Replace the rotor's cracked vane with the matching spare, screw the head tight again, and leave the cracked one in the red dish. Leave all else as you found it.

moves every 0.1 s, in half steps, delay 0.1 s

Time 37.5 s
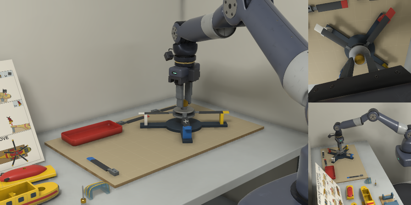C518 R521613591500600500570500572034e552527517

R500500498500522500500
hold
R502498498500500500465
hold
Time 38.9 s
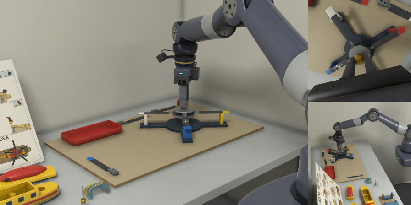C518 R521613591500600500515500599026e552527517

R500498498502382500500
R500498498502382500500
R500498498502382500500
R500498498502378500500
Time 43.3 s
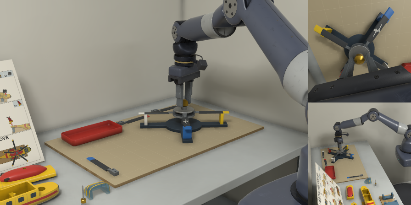C518 R521613591500600500429500429034e552527517

R500498498500612500500
R500500498500612500500
R500500500500610500500
R502498500500612502500
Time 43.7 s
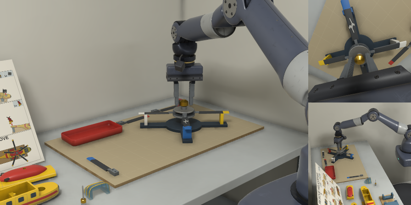C518 R521613591500600500400500505034e552527517

R502498498500612502500
R502498498500612502500
R500498498500612500500
R502498498500612500500
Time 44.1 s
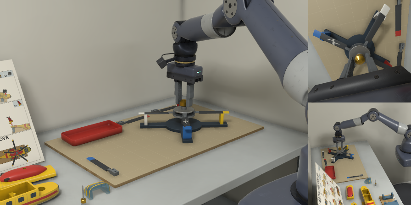C518 R521613591500600500437500577034e552527517

R500498498500612500500
R500498500500610502500
R500500498500612502500
R502500498500610500500
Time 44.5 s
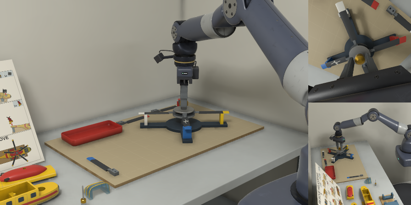C518 R521613591500600500516500599034e552527517

R502498498500610500500
R502498498500604500500
R502498498500566500500
hold
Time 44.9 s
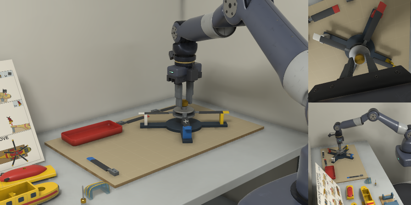C518 R521613591500600500580500560034e552527517

R500498500500504500500
R500498500500500500465
hold
hold
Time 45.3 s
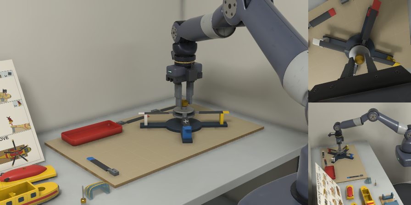C518 R521613591500600500582500557028e552527517

hold
hold
hold
R500498498500450500500
R500498498500400500500
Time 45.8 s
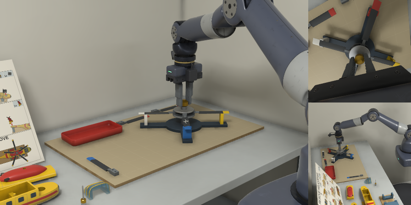C518 R521613591500600500579500561026e552527517

R500498498500382500500
R502498498500382500500
R502498498500380500500
R502498498500380500500
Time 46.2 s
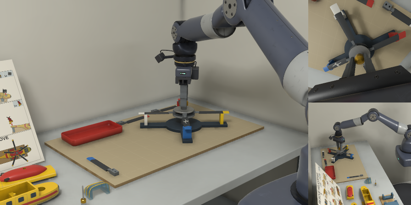C518 R521613591500600500504500600026e552527517

R500498498500380500500
R500498498502380500500
R500498498502380500500
R500498498500380500500
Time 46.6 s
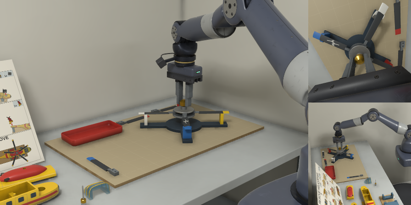C518 R521613591500600500424500565026e552527517

R500498498500380500500
R500498498502380500500
R500498498502382500500
R500498498500380500500
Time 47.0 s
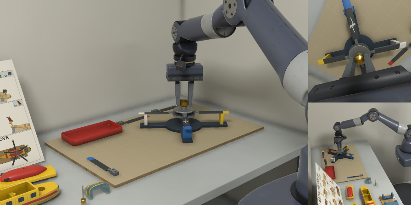C518 R521613591500600500402500481026e552527517

R500498498500380500500
R500498498502380500500
R500498498500380500500
R500498498500382500500
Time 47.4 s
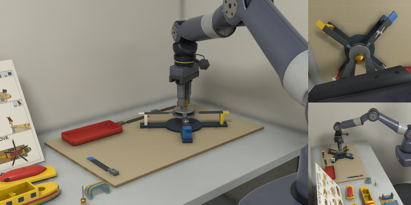C518 R521613591500600500454500411026e552527517

R500496498502380500500
R500496498502380500500
R500496498502382500500
R500496498502380500500
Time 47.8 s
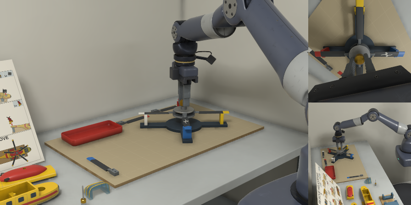C518 R521613591500600499541500409026e552527517

R500496498502380500500
R500496498502380500500
R500496498502382500500
R500496498502390500500
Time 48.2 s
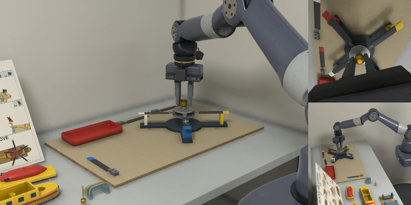C518 R521613591500600500597500475026e552527517

R500496498502428500500
hold
R500496498500496500500
hold
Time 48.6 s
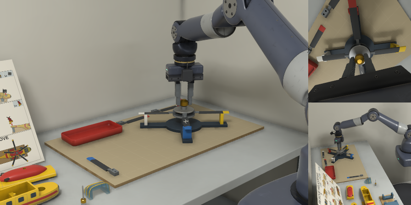C518 R521613591500600500599500517026e552527517

hold
R500496498500500500510
R500496498500500500508
hold
R502500498
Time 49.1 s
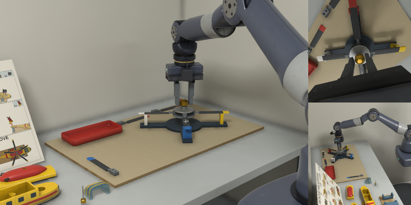C518 R521613591500600500598500517035e552527517

R502500498500508500500
R502500498500544502500
R502498500500584502500
R502498500500600500500
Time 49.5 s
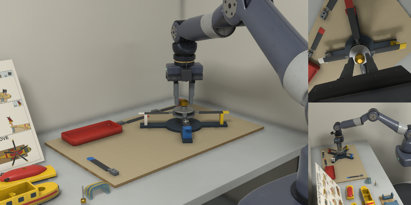C518 R521613591500600500600500503034e552527517

R502498498500606500500
R500498498500606500500
R500498498500604500500
R500500498500604500500
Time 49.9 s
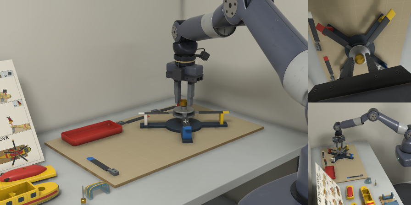C518 R521612591500600500573500432034e552527517

R502498498500606500500
R502498498500608502500
R502498498500606502500
R502498498498606500500
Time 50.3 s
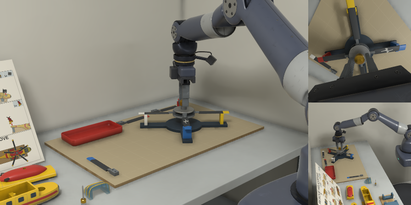C518 R521613591500600500504500400034e552527517

R500500498498606500500
R500500500500606500500
R500498498500604500500
R502498498500606502500
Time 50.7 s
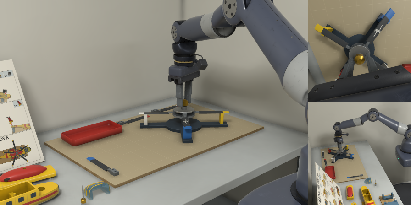C518 R521613591500600500431500427034e552527517

R502498498500606502500
R502498500500604500500
R500498498500606500500
R500498498500604500500
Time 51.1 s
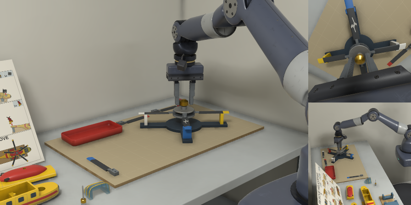C518 R521613591500600500400500499034e552527517

R500498498500596500500
R502500498500560500500
hold
R502498500500504500500
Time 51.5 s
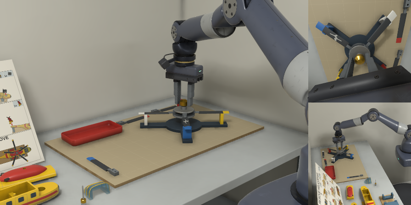C518 R521613591500600500420500559034e552527517

R500498500500500500465
hold
hold
hold
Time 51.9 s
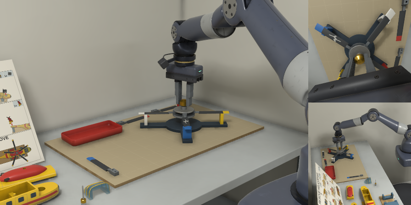C518 R521613591500600500421501561027e552527517

hold
hold
R500498498500452500500
R500496498500402500500
R500496498500384500500
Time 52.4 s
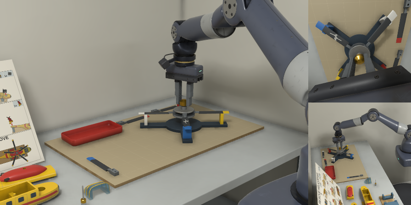C518 R521613591500600500413501548026e552527517

R500496498500382500500
R500496498500382500500
R502496498500382500500
R502496498500382500500
